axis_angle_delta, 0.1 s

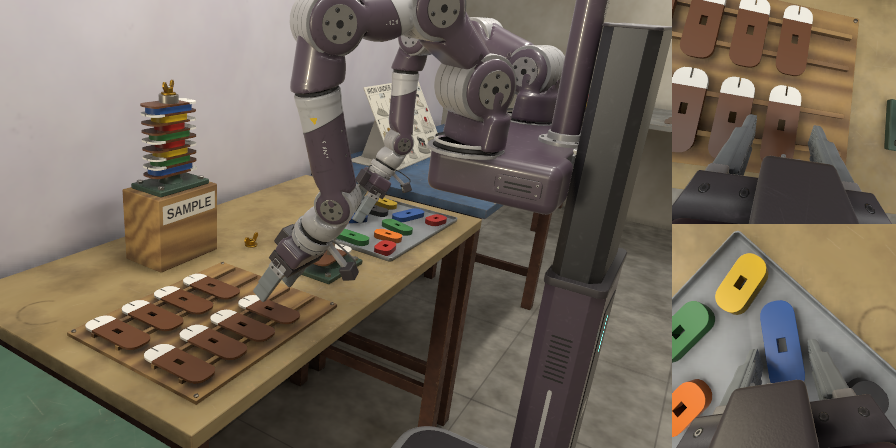R 466 -171 804, 30 39 -87, 78 -62 -1, 57. L 311 380 853, 53 -1 -85, -1 -100 0, 65. Base. Camera -276 1169 1347, 48 -80 -35, -84 -53 7

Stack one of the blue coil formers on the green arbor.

right position: 0.0 0.0 0.0; gripper: 1.2
left position: 0.0 0.0 0.0
base: 0.0 0.0 0.0
